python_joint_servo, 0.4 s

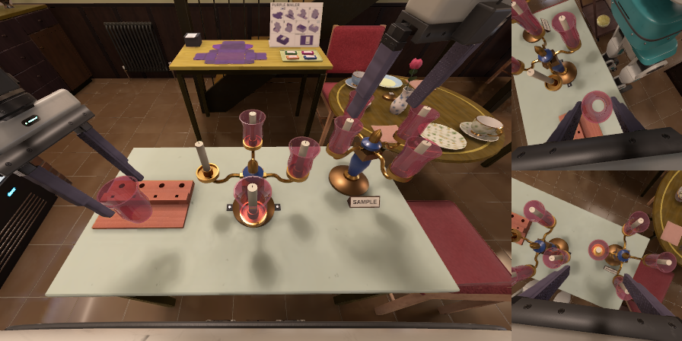R joints 120 50 -92 96 -72 101 32, 473 -250 362, 14 5 -99, 27 -96 -1, 128. L joints 102 76 -84 120 -60 92 -57, 336 250 264, -10 -36 -93, -97 25 0, 69. Torso joints 347. Base. Head 0 50. Camera 147 0 552, 64 0 -77, 0 -100 0
right.servo_j([2.092, 0.864, -1.614, 1.669, -1.263, 1.758, 0.567])
right.gripper.move(0.128)
left.servo_j([1.772, 1.324, -1.472, 2.093, -1.049, 1.597, -0.991])
left.gripper.move(0.069)
torso.move(0.347)
base.move(0.000, 0.000, 0.000)
head.move(0.000, 0.872)

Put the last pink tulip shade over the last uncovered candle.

right.servo_j([2.085, 0.872, -1.620, 1.681, -1.272, 1.750, 0.568])
left.servo_j([1.898, 1.048, -1.412, 1.868, -0.959, 1.696, -0.861])
left.gripper.move(0.065)
